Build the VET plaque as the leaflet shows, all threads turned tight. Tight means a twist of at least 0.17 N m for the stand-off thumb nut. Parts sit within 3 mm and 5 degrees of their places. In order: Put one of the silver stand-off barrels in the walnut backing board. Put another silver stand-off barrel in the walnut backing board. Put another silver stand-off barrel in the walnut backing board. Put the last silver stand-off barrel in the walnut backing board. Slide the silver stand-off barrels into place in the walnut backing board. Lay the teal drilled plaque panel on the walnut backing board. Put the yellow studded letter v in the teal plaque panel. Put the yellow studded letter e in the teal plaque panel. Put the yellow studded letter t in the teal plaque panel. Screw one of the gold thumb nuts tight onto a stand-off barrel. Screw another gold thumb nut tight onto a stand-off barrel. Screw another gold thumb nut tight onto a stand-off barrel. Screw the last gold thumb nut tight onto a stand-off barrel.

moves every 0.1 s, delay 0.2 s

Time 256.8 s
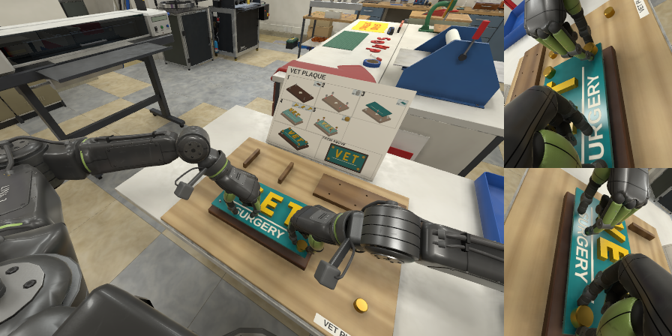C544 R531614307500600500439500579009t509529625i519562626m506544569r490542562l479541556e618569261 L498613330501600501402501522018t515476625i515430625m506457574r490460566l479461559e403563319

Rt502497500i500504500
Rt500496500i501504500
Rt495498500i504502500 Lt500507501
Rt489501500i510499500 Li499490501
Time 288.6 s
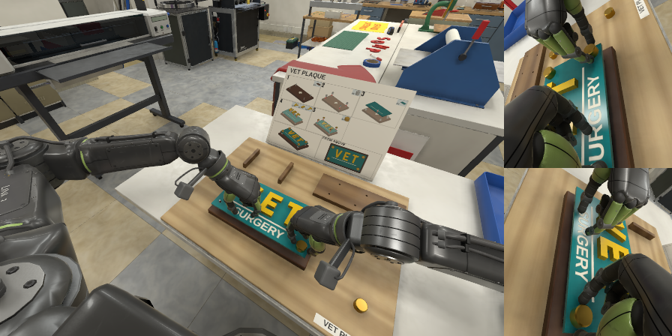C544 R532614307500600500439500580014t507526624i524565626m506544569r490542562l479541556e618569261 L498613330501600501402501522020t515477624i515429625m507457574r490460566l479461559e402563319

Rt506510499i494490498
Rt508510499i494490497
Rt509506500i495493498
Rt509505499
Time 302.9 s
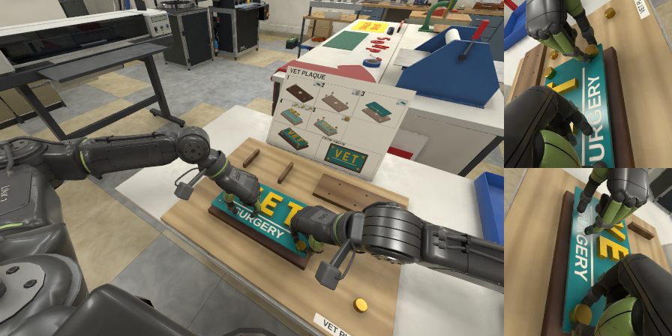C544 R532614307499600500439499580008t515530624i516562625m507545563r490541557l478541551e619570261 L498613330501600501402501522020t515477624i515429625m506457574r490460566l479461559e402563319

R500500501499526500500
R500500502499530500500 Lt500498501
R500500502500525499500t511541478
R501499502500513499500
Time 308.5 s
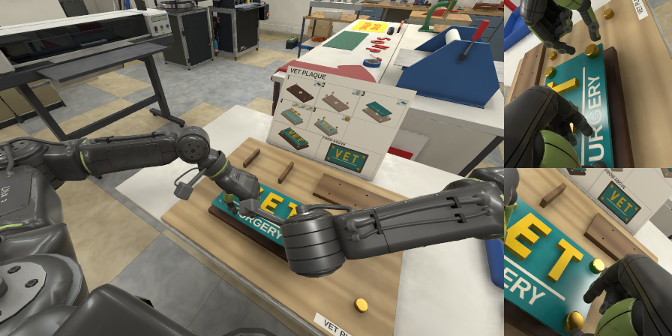C544 R531608307500600500548500588020t515523624i515571625m507543574r490540566l478539560e593541286 L498613329501600501403501522019t515477624i515430625m507457574r490460566l479461559e403563319

R502500500500483500500
R501499500500483500500 Li500498500
R501499500500483500500
R501500499500482500500e517495487
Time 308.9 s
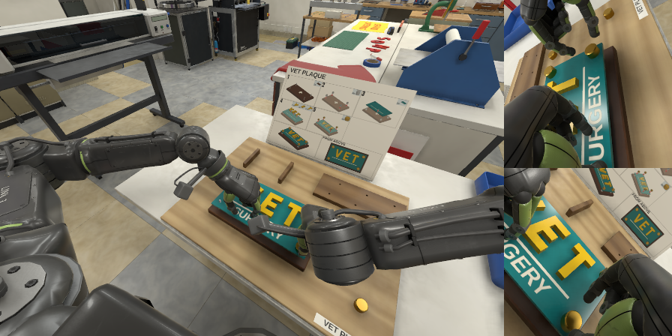C544 R532608307499600500524500597020t515523624i515571625m507544574r490540566l478539560e600539281 L498613329501600501403501522019t515477624i515430625m506457574r490460566l479461559e403563319

R502500499500482500500
R502499500500483500500 Lt501502500
R501499500500483501500 Li499499501
R501500500500483501500 Lt501503501
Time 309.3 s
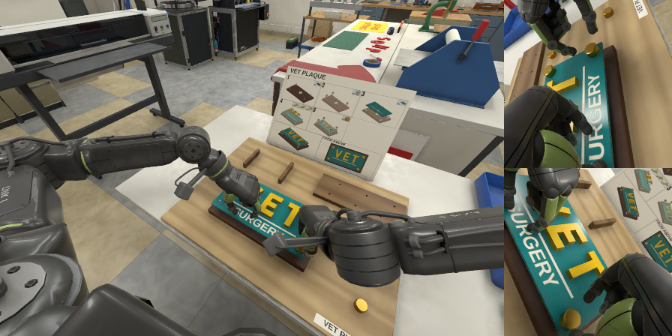C544 R532608307499600500497500600020t515523624i515571625m507544574r490540566l478539560e606538275 L498613329500600501402500522019t515476624i515429625m506457574r490460566l479461559e403563319

R501500500500483500500 Lt501502501
R502499500500483500500
R501499500500483500500
R501500500500483500500e508493489
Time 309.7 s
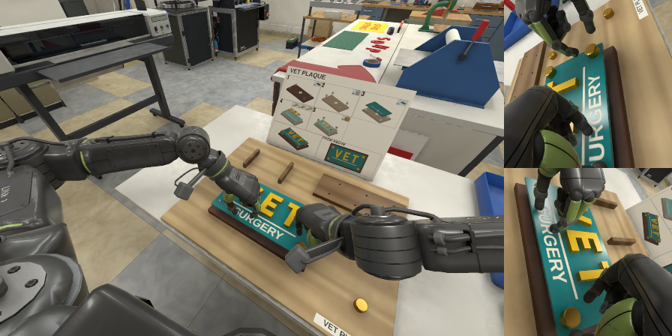C544 R532608306499600500471500596020t515523624i515571625m507544574r490540566l478539560e612538270 L498613329501600501403501522019t515477624i515430625m506457574r490460566l479461559e403563319

R501501499499483500500
R501500500499483500500
R501499500500485500500
R501499501500492500500 Li499497501
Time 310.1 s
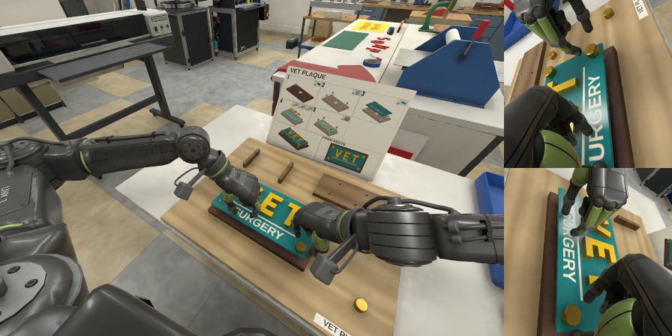C544 R533608306499600499447501585020t515523624i515571625m507544574r490540566l478539560e616536265 L498613329501600501403501522019t515477624i515430625m506457574r490460566l479461559e403563319

hold
hold
R500500500
R499501501
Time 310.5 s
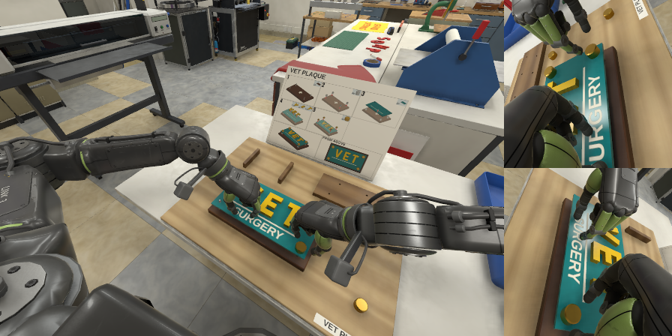C544 R533608306499600499439501579020t515523624i515571625m507544574r490540566l478539560e617534263 L498613329501600501403501522019t515477624i515430626m506457574r490460566l479461559e402563319

R497505502501501500500
R496508503
R497510502 Li499496500
R499510501501500500500 Lt501502500
R500509501
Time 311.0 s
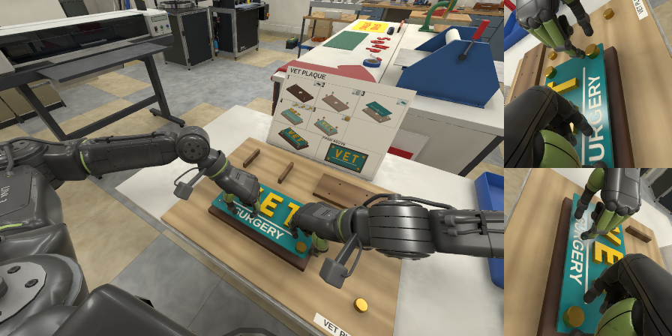C544 R532610306499600499439500580020t515523624i515571625m507544574r490540566l478539560e616536265 L498613329501600501403501522019t515477624i515430626m506457574r490460566l479461559e402563319

R501507501
hold
R500500500 Li500496501
L498513500t501502501
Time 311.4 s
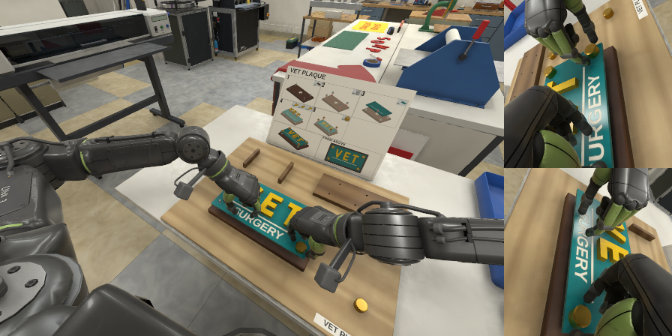C544 R531614307499600500439499579020t515523624i515571625m507544574r490540566l478539560e616540266 L498613329501600501403501522019t515477624i515430625m506457574r490460566l479461559e403563319

hold
Rt500505500i500496500
hold
Rt500505500i500496500
Rt500504500i500496500
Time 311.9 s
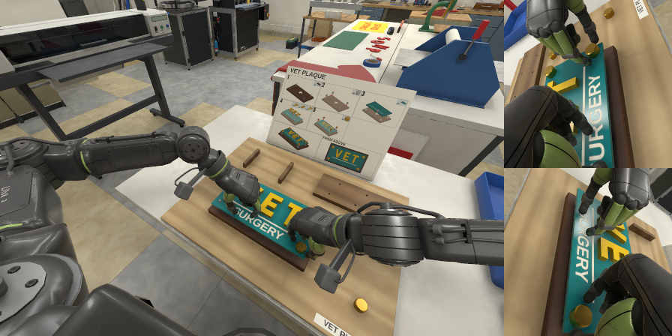C544 R531614306499600500439499580019t515524624i515570625m507544574r490540566l478539560e616540266 L498613330501600501403501522019t515477624i515429625m506457574r490460566l479461559e403563319

Rt500499500i500496500 Li499496501
Rt500499500i500496500
Rt500501500i500499500
Rt501515496i502488496m500500499r500500499l501500499
